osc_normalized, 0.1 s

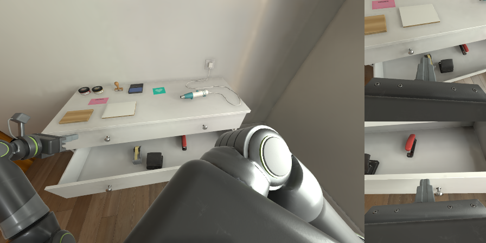R 151 -417 196, 58 -50 -64, -66 -75 0, 0. L 635 -56 490, 34 -69 -64, -90 -44 0, 0. Camera 100 -67 884, 41 -57 -71, -81 -58 0

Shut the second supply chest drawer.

[-0.015, -0.017, -0.100, -0.003, -0.003, -0.034, 1.00, 0.000, 0.000, 0.000, 0.000, 0.000, 0.000, 1.00]
